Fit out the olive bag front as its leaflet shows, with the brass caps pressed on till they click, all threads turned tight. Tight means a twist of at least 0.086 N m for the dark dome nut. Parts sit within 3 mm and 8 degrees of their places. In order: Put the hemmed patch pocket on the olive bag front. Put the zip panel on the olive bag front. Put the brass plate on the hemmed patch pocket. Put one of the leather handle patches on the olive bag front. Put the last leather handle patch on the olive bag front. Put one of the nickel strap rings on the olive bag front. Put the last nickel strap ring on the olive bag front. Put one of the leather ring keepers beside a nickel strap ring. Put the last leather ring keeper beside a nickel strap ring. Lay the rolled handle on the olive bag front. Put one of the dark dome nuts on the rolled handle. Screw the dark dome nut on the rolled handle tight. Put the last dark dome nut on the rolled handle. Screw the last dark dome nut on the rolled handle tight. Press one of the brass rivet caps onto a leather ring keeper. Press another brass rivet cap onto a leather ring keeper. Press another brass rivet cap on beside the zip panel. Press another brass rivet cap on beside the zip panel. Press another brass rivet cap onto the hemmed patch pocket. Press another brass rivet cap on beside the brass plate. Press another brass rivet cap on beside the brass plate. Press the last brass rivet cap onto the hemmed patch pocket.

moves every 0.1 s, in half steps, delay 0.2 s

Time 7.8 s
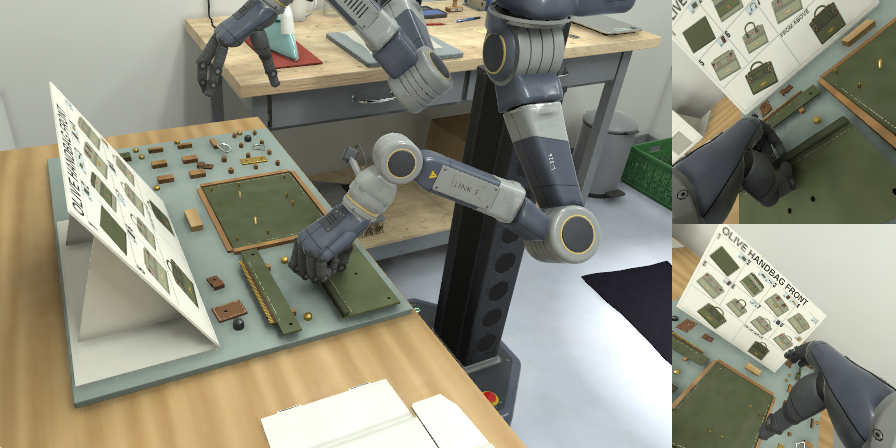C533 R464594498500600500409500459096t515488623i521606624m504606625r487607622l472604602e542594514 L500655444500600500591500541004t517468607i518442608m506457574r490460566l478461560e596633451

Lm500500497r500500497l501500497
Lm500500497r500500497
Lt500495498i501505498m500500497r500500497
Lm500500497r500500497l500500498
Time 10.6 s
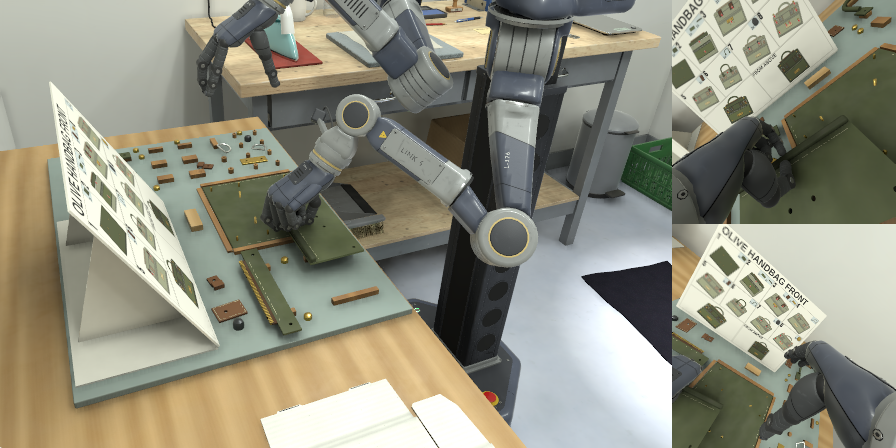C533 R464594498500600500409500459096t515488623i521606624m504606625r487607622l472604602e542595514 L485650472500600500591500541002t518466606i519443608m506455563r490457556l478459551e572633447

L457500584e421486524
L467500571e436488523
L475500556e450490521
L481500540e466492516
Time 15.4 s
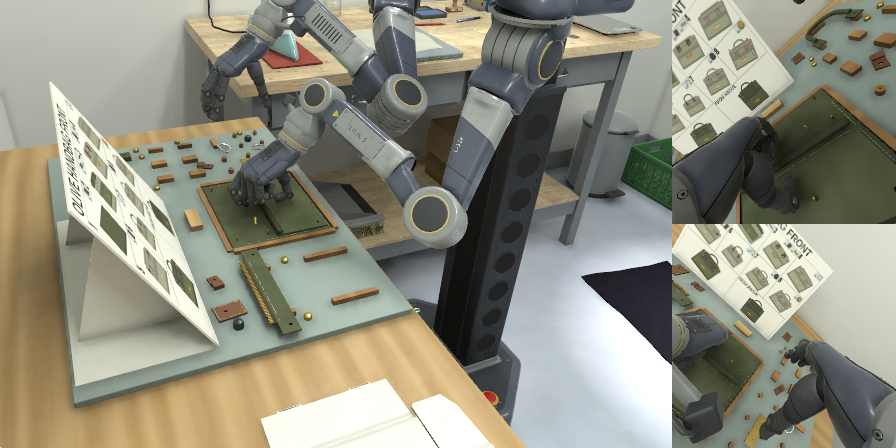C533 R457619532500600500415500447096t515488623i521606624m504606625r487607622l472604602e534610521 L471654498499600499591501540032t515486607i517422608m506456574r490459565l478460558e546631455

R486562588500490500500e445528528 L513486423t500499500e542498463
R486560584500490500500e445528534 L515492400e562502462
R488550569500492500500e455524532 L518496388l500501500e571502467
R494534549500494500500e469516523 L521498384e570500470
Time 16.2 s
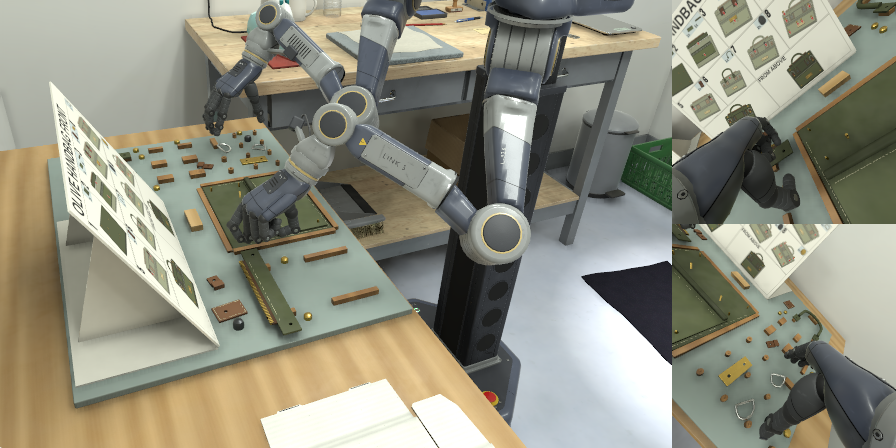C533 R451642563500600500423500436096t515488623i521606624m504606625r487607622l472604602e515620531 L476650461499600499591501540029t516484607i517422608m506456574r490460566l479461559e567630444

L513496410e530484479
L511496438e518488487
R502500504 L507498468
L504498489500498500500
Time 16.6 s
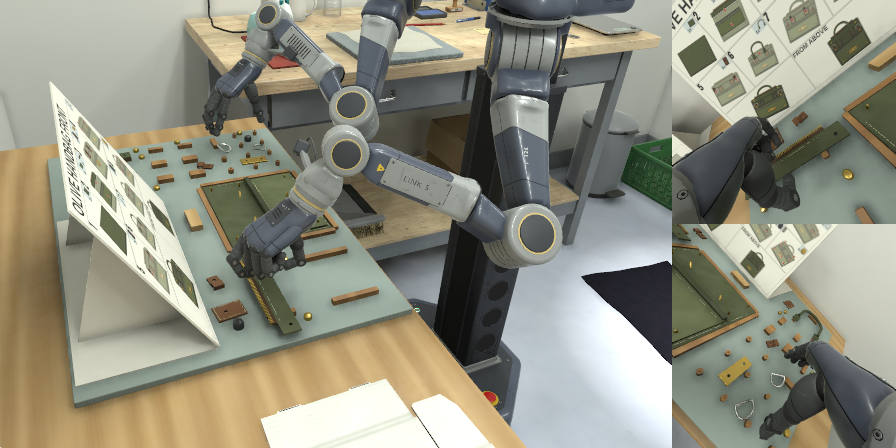C533 R451642563500600500423500436096t515488623i521606624m504606625r487607622l472604602e515620532 L480649436500600499592500540029t516484607i517422608m506456574r490460566l479461559e576628439

hold
L501498502500500500500
hold
hold
hold
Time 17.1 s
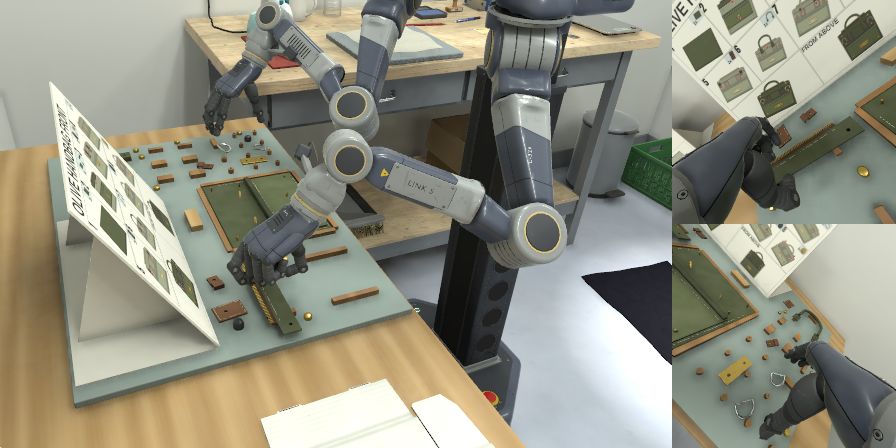C533 R451642563500600500423500437096t515488623i521606624m504606625r487607622l472604602e515620532 L481649433500600499591500541029t516484607i517422608m506456574r490460566l479461559e578627439

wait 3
L498504505
L497510508
L496516511
L497520512
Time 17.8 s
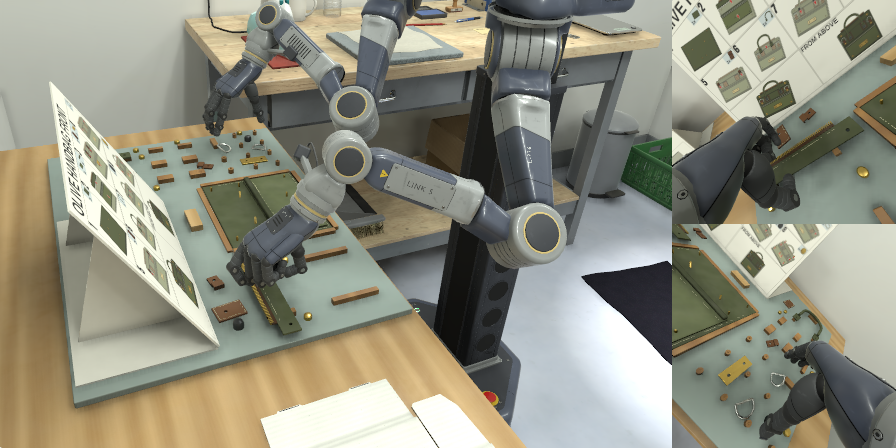C533 R451642563500600500423500437096t515488623i521606624m504606625r487607622l472604602e515620532 L480650433500600499591500541029t516484607i517422608m506456574r490460566l479461559e578627439

L498520510
R503498503 L500516504
L501512502
R501500502 L501508502503500501500
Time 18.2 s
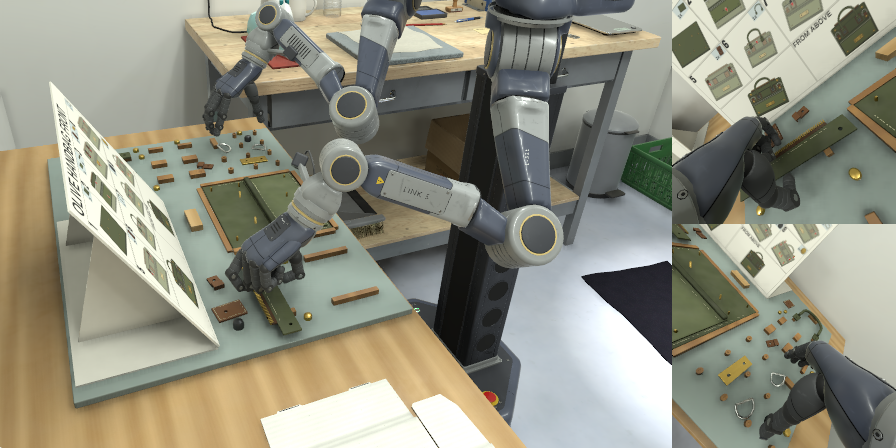C533 R451642563500600500423500437096t515488623i521606624m504606625r487607622l472604602e515620532 L480654435500600499591500541029t516484607i517422608m506456574r490460566l479461559e578629441

hold
hold
hold
Lt501494499i500505500
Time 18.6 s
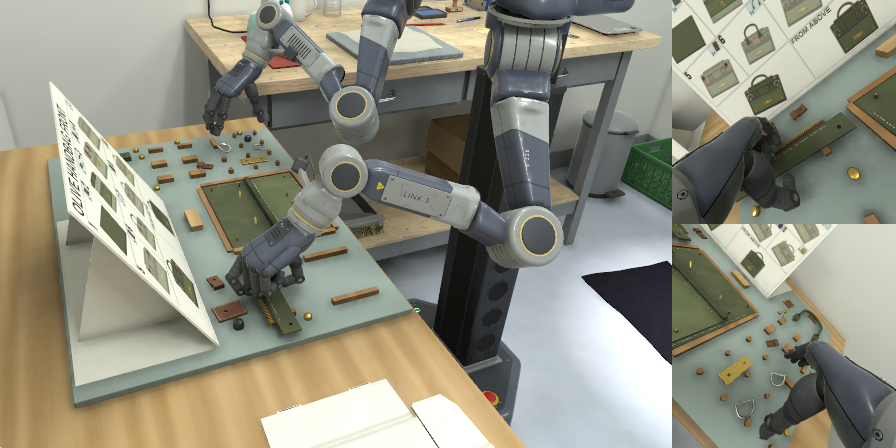C533 R451642563500600500423500437096t515488623i521606624m504606625r487607622l472604602e515620532 L479656435500600501591500541029t516484607i517422608m506456574r490460566l479461559e578630442

hold
Li500505500
Li500505500
Lt500499500i501505500
Lt500501500i501505500
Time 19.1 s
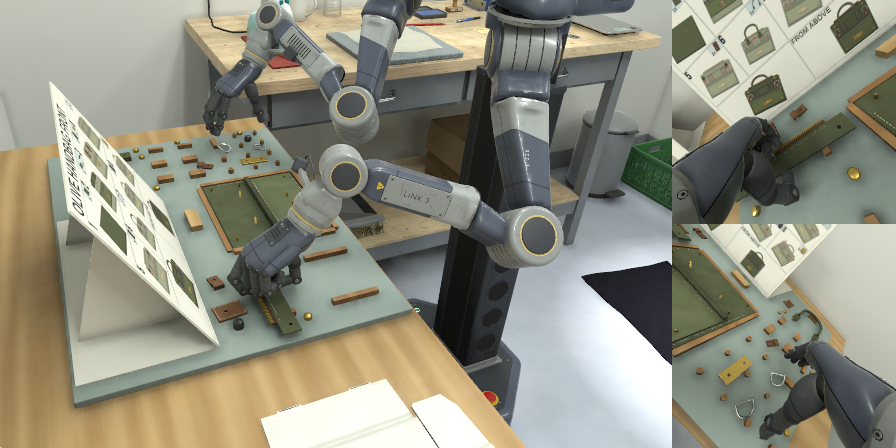C533 R451642563500600500423500437096t515488623i521606624m504606625r487607622l472604602e515620532 L480656435500600501591500541021t517478606i517427608m506456574r490460566l479461559e578630442

Lt499502500i500501499
L501500502t499498499i500503498m500500499r500500499l500499499
Li500502499m500500497r500500497l500499498
Lt500496499i500504499l501500497
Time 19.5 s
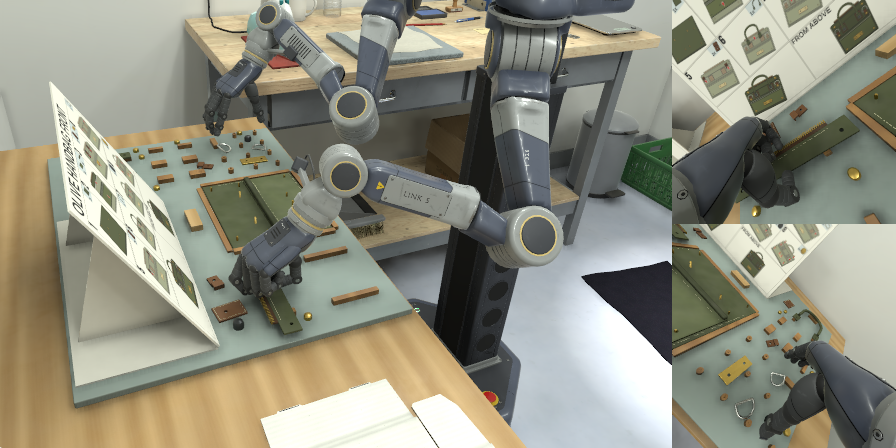C533 R451642563500600500423500437096t515488623i521606624m504606625r487607622l472604602e515620532 L479656435500600501591500541021t517479606i517431608m506456574r490460566l479461559e578630442

Li501505499m500500497r500500497l501500498
Lt500496499i501506498m500500497r500500497l500500498
Li501507498m500500497l500500498
L501498502t500495499i501508498m500500497r500500497l500500498
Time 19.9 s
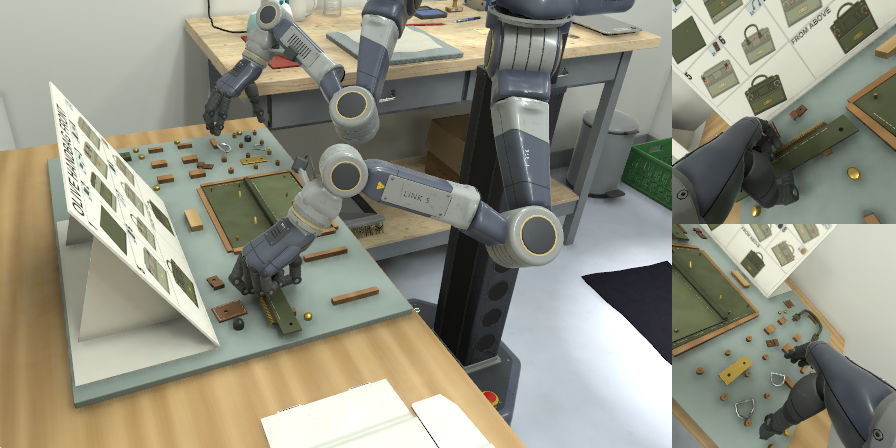C533 R451642563500600500423500437096t515488623i521606624m504606625r487607622l472604602e515620532 L480656435500600501591500541020t517478606i517430607m506456571r490460562l479461556e578630442

L501496502
L501490502t500493498i501509497m500500497r500499498l501499498
L501482502
L501478502m500500497r500499498l500499498
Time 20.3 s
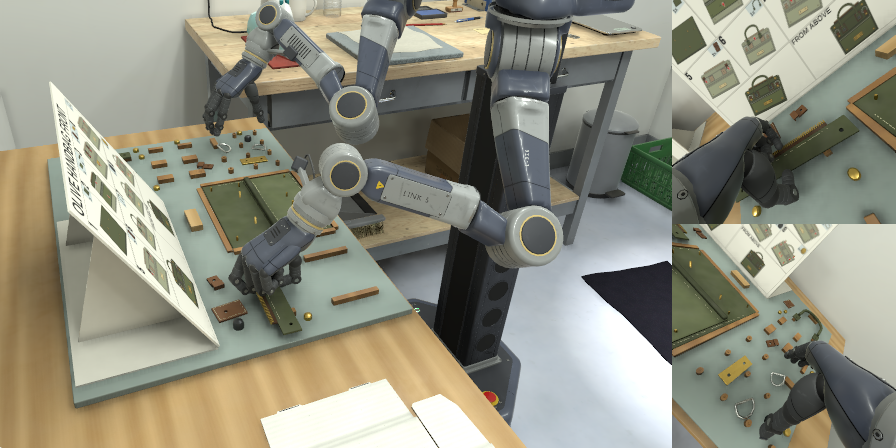C533 R451642563500600500423500437096t515488623i521606624m504606625r487607622l472604602e515620532 L479655435500600501591500541019t517478607i517431608m506456567r490460559l479461554e578630442

L501478502
L503482501
L503488501m500499498r499499499l500499499
L501492502
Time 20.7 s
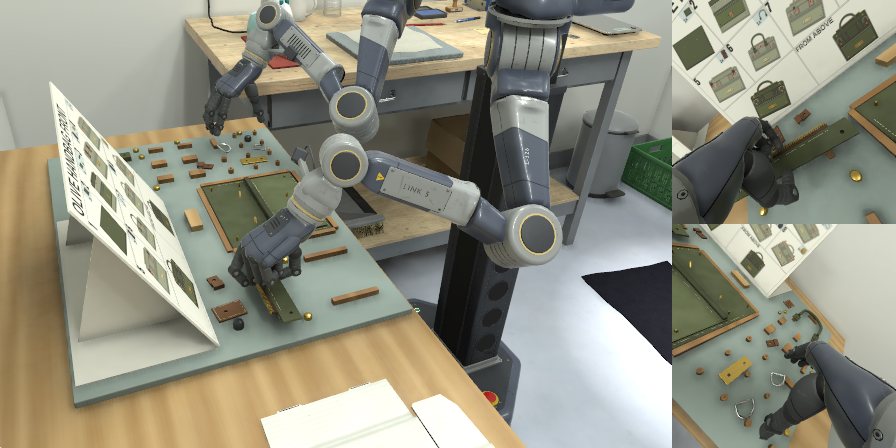C533 R451642563500600500423500437096t515488623i521606624m504606625r487607622l472604602e515620532 L479651435500600501591500541019t516478607i517431608m506456564r491459557l479459552e577628440

hold
Lr500499499
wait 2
L498498510
L492500521e489496496
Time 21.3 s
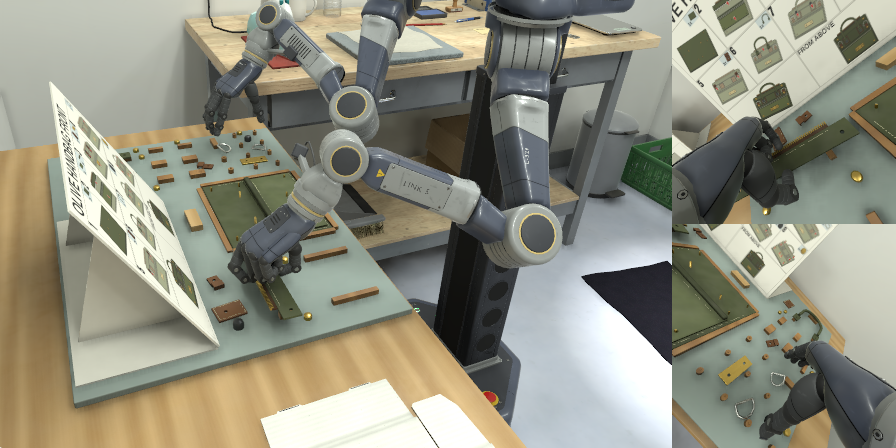C533 R451642563500600500423500437096t515488623i521606624m504606625r487607622l472604602e515620532 L479650435500600501591500541020t516478607i517431608m506455562r490457556l478458551e576628440

L484500536
L477500550
L469502567501498502500
L464502579
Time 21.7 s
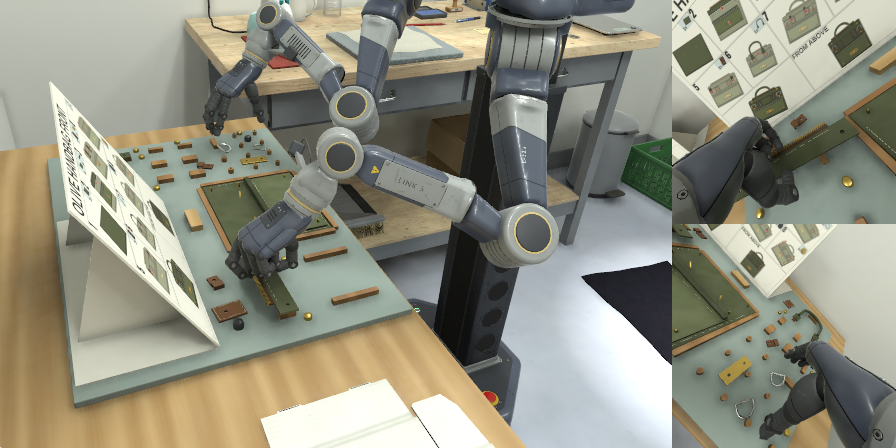C533 R451642563500600500423500437096t515488623i521606624m504606625r487607622l472604602e515620532 L478650438500600501591500541020t516478607i517431608m506455562r490457556l478458551e574627439

L459502587e441494510
L454502592503498501500e434490511
L453502594e431492519
L456504595502500504500e430492524
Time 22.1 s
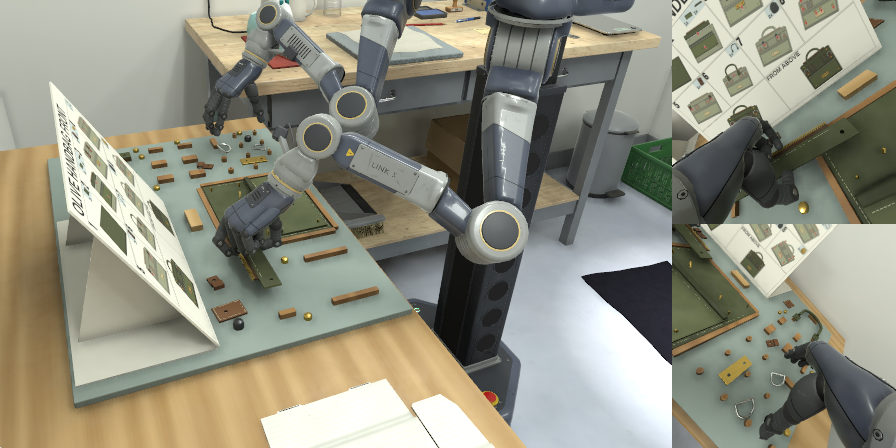C533 R451642563500600500423500437096t515488623i521606624m504606625r487607622l472604602e515620532 L469651456499600501591500541020t516478607i517431608m506455562r490457556l478458551e563628442

L458502590502500504500
L463502581
L468502568
L474500554501498502500
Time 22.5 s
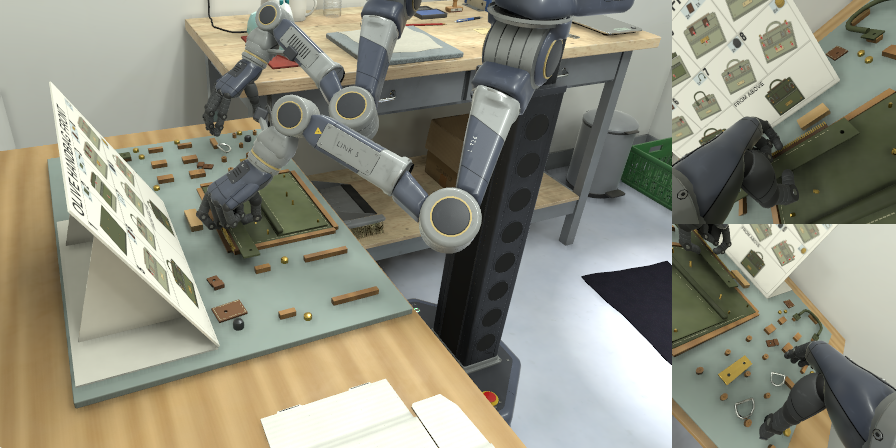C533 R451642563500600500423500436096t515488623i521606624m504606625r487607622l472604602e515621532 L458652476498600503591501542020t516478607i517431608m506455562r490457556l478458551e548626447

L485500538
L491500524
L497498512501500502500
L500498504
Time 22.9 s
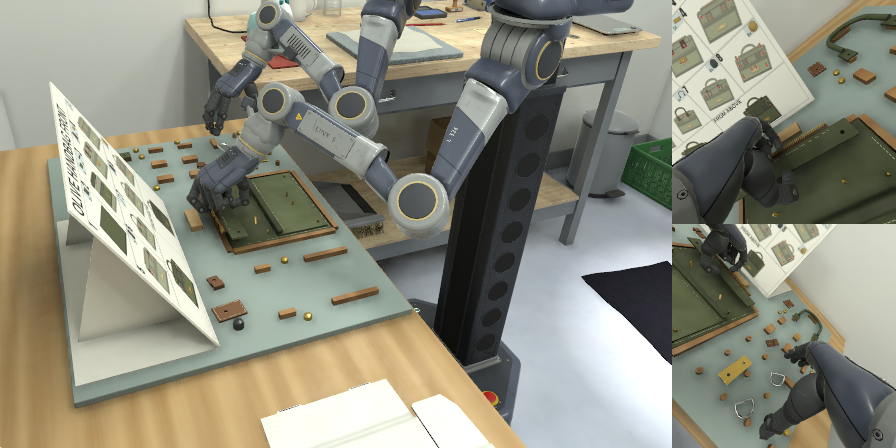C533 R451642564500600500423500437096t515488623i521606624m504606625r487607622l472604602e515620532 L453652488498600503590501543020t516478607i517431608m506455562r490457556l478458551e538624452

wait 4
L502500499
hold
L502498499
Le497494495
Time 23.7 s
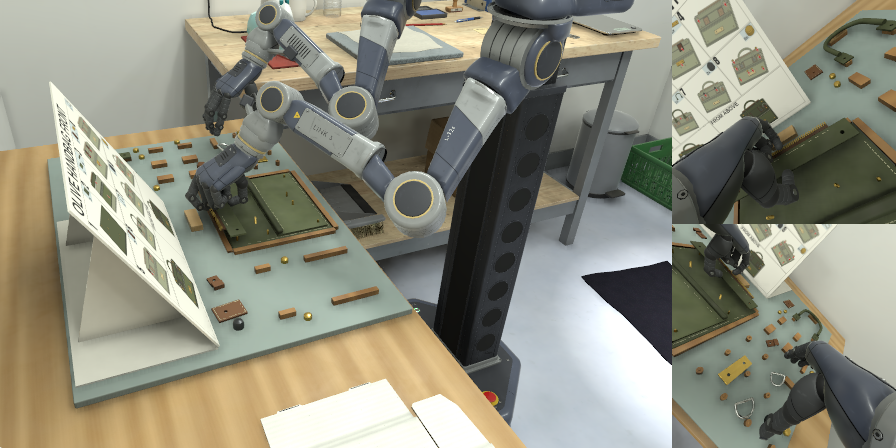C533 R451642564500600500423500437096t515488623i521606624m504606625r487607622l472604602e515620532 L452653490497600504590501543020t517478607i517431608m506455562r490457556l478458551e538624453

hold
hold
L503500501503502501500
L503502501502502504500
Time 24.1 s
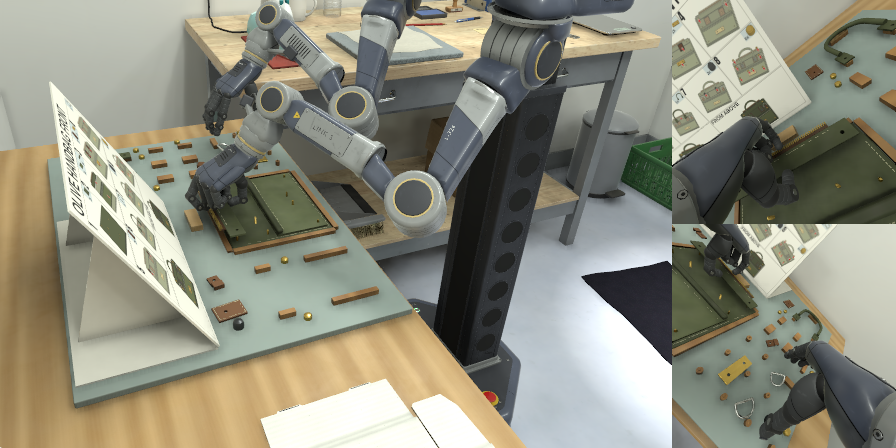C533 R451642564500600500423500437096t515488623i521606624m504606625r487607622l472604602e515620532 L451652490497600504590501543020t517478607i517431608m506455562r490457556l478458551e537623453

L503504501503502505500
L503506501503502505500
L503508501
L503508501501500502500
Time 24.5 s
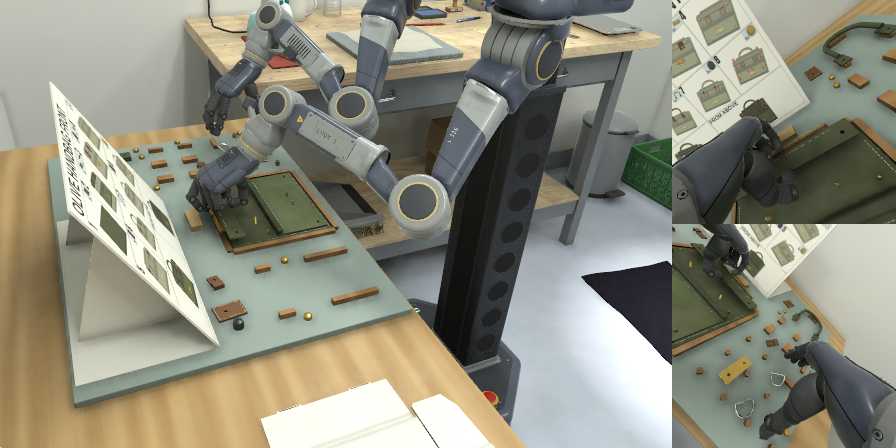C533 R451642564500600500423500437096t515488623i521606624m504606625r487607622l472604602e515620532 L451653490494600506591503542020t516478607i517431608m506455562r490457556l478458551e539624452

L501508502
L501508502
L503506501
L503504501
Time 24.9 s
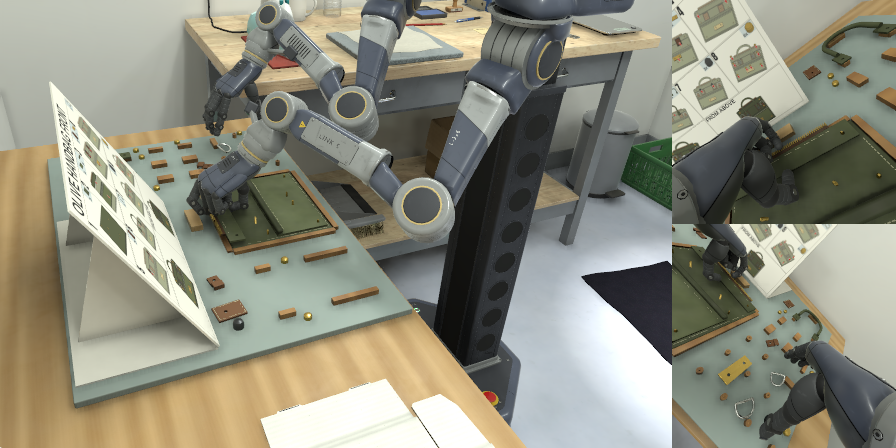C533 R451642564500600500423500437096t515488623i521606624m504606625r487607622l472604602e515620532 L451655490493600506591504542020t516478607i517431608m506455562r490457556l478458551e541626453

L502504499
hold
hold
Lt500495498i501506498
